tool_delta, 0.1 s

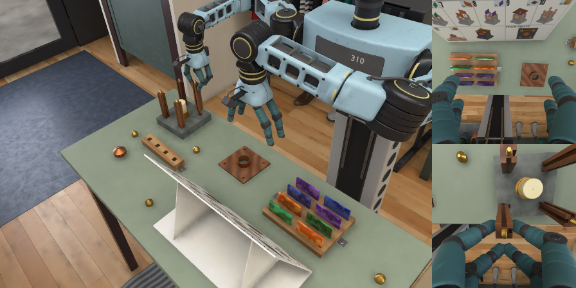R -127 727 1116, 0 100 -1, -68 1 73, 14, tips 19 -15 130, 19 15 130, -19 5 130, -19 -5 130. L 39 581 693, 0 100 0, -67 0 74, 112, tips 19 66 131, 19 -66 131, -19 -66 131, -19 66 131. Base. Camera 895, -6 67 74, 100 10 0

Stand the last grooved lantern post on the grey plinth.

R493510503499499495486t500512495i500481491m500482490r500518490 L500500500500500500500 B500500500
